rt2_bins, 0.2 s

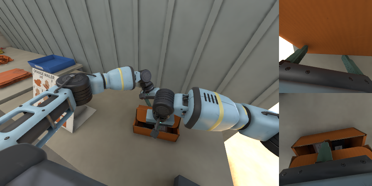R 460 10 100, 12 1 -99, -11 99 0, 0. L 598 29 99, -15 -49 -86, 35 78 -51, 106. Base. Camera 198 24 534, 73 22 -64, 28 -96 0

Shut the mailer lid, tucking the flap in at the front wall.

0 126 130 125 126 138 124 255 126 128 122 128 128 125 10 128 128 128
